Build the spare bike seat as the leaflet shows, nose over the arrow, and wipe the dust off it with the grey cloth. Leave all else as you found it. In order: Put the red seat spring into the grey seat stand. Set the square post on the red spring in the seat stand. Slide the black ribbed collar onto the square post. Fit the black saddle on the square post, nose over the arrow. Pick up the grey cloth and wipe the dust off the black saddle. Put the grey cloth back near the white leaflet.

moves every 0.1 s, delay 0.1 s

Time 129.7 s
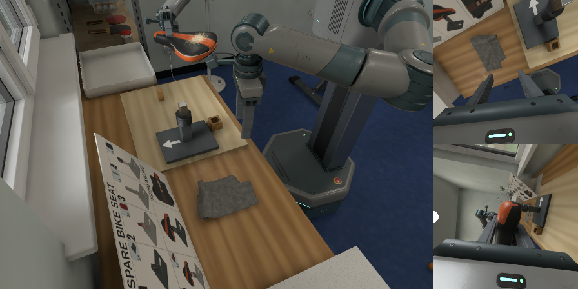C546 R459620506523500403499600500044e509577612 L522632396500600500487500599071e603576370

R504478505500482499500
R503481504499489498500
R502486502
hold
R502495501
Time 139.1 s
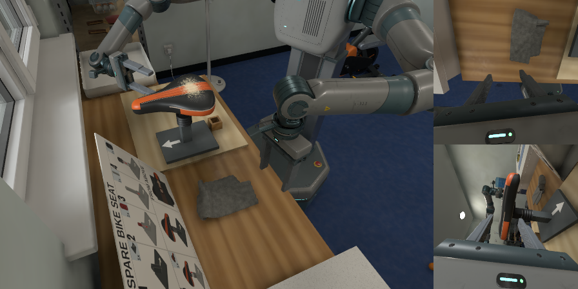C546 R449630452581499442501600500072e447588541 L540652366501600501447500585078e627584379

R505476574500510501500e495469599 L434544514499509501500
R509478564501508500500e502480587 L438546513499509501500
R510481549500505500500e505488565 L442547512499507501500
R509487532e505492538 L454545510499505501500
R506492517e503495516 L467539506499503501500
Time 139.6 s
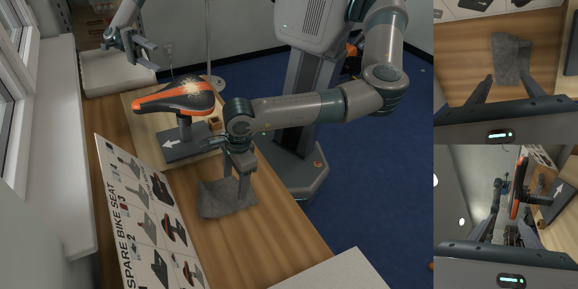C546 R451622478573500432500600500072e445576580 L514671372501600500457500590078e600594387

Re501500504 L482533503
L493527501
L499520500
L501511500
hold
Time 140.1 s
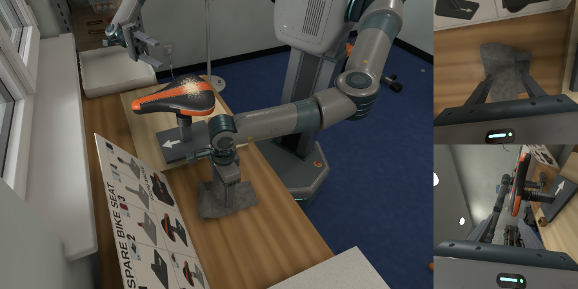C546 R452621481574500432500600500072e446575585 L507683373500600500459500591078e590601393

hold
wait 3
R502499499 L502499499
hold
R502499498 L503499499
hold
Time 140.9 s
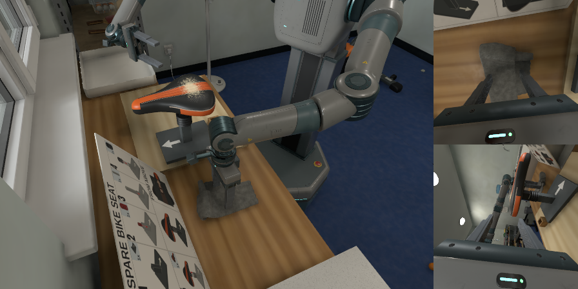C546 R452621481574500432500600500072e446575585 L507684373500600500459500591078e590602393

hold
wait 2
L501501500
L501507500
L501510501
L501510501
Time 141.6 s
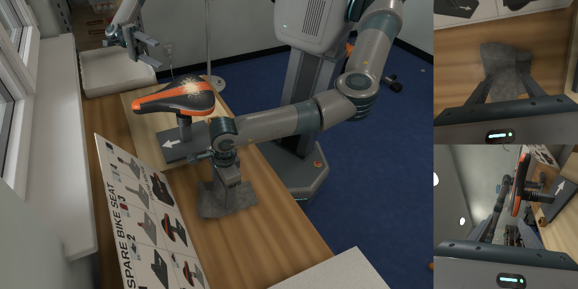C546 R452621480574500432500600500072e446575584 L508684372500600500459500591078e590602393

L501506501500500500490
L502504501
L503503501501500500490
L503502502501500500490
L504502502501500500490
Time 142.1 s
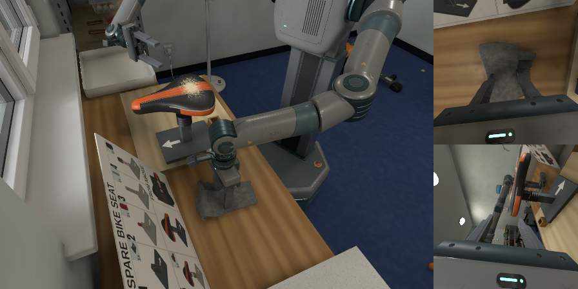C546 R452621480574500432500600500072e446575584 L508687372500600499459501591063e589604393

L504503502501500500490
L504503502501500500490
L504502502501500500490
L504503503501500500490
L504503503501500500490
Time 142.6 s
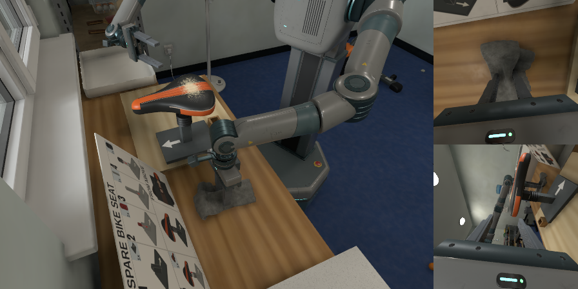C546 R452621480574500432500600500072e446575584 L508687373500600499459501591039e590604393

L504503503501500500490
L504503502501500500490
L504503502501500500490
L503503502501500500490
L503503502501500500493
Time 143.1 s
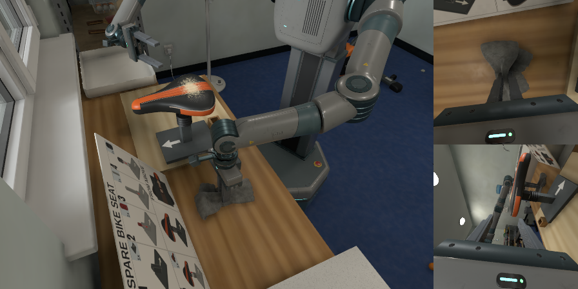C546 R452621480574500432500600500072e446575584 L509686373500600499459501591015e591604393

L503503502501500500494
L503503501501500500495
hold
L501499500500500500500
L502493501
L503486501
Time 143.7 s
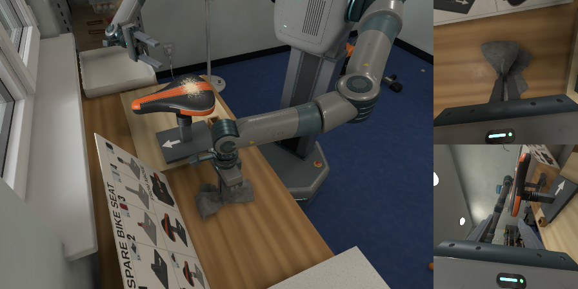C546 R452621480574500432500600500072e446575584 L509686373500600500459500591009e591604392

L503475501
L502465501
L501452502501501500500
L500443502
L499433504e497464497
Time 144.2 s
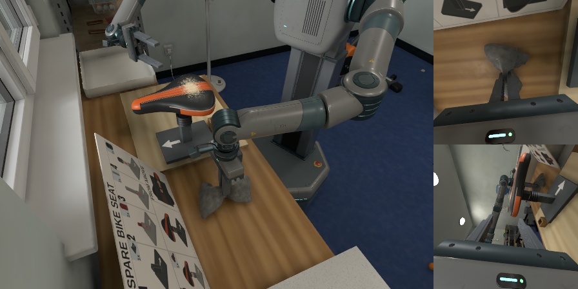C546 R452621480574500432500600500072e446575584 L509677373500600499459500591009e593599391

L499427506e497459498
L497423510
L496422513
L494422516
L493423518
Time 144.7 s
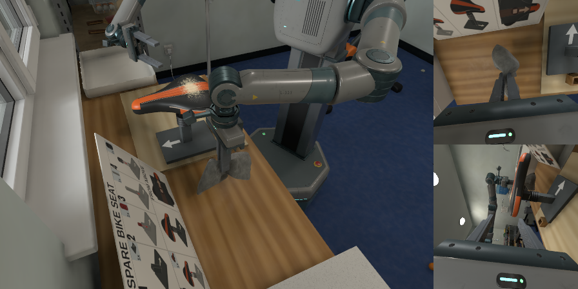C546 R452621480574500432500600500072e446575585 L508648376500600500459500591009e592583389

L491424521e483459512
L490425524e481458515
L489425527e479458518
L488427530e478460521
L486429533e476455526
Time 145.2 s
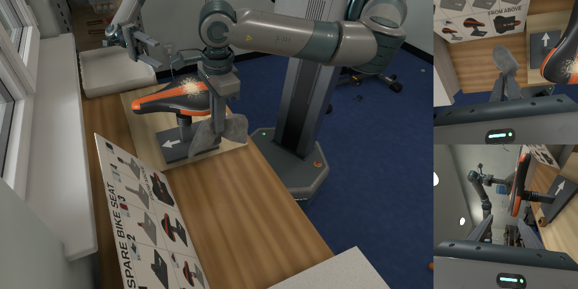C546 R452621480574500432500600500072e446575584 L503618384500600500459500591009e587567393

L484432537e475452530
L482435541e473452535
L480440546e472453539
L479455549e472464538
L478472550e473477534
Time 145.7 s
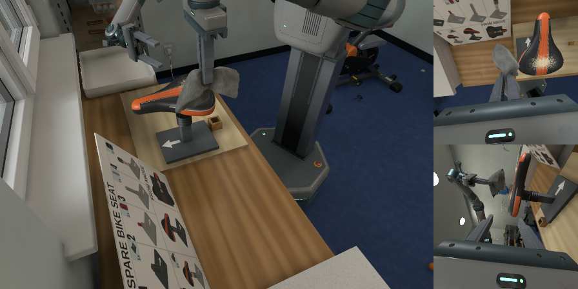C546 R452621480574500432500600500072e446575584 L496591399500600500459500591009e578548405

L480499546
L483524540
L488548530
L492562521
L496565513e496536488
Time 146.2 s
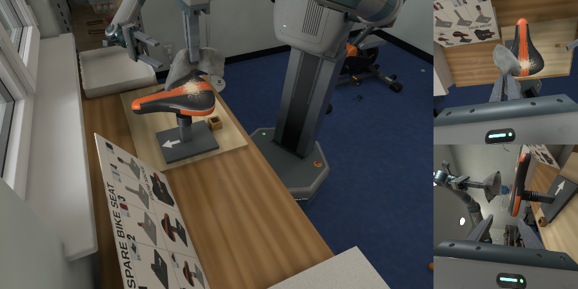C546 R452621480574500432500600500072e446575584 L488591417501600500459501591009e571545412

L499561507e497533489
L501553504e498528491
L502546502
L502539501
L502532500
